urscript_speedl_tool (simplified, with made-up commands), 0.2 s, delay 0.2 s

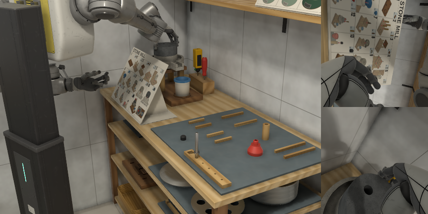R 6 466 2030, 0 100 0, 76 0 66, 104, tips 8 -16 130, 27 124 129, 7 124 130, -12 120 128. L -281 491 1635, 78 -49 -39, -63 -53 -57, 29, tips 15 -28 134, 26 -73 135, 6 -74 135, -11 -44 71. Base. Camera 1520, -1 37 93, 100 3 0

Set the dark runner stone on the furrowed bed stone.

right: speedl(in_tool([-0.004, 0.000, -0.005, 0.01, 0.00, 0.00]), a=5)
right: rq_move(0)
right: set_thumb([0.002, -0.050, -0.012])
right: set_index([0.007, 0.039, -0.015])
right: set_middle([0.000, 0.023, -0.005])
right: set_ring([0.000, 0.013, -0.003])
left: speedl(in_tool([0.000, 0.002, 0.000, 0.00, 0.00, 0.00]), a=5)
left: rq_move(183)
left: set_thumb([0.000, 0.000, 0.000])
left: set_index([0.000, 0.000, 0.000])
left: set_middle([0.000, 0.000, 0.000])
left: set_ring([0.000, 0.000, 0.000])
set_base([0.000, 0.000, 0.00])
